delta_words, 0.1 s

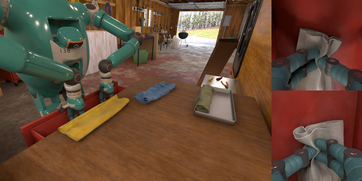R -257 435 565, -1 100 1, -87 -1 50, 0, tips 0 -9 144, 12 4 146, -12 4 145. L -153 436 742, 0 100 0, 87 0 -49, 0, tips 0 10 145, 12 -3 146, -12 -5 147. Base. Camera 1138, 1 41 91, 100 -3 0

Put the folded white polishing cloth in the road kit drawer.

R right 3 down 5 near 1 tipaway 0 open 1t500523486i500479488m500482490 L right 3 down 4 near 1t500471482i500520488m500523487
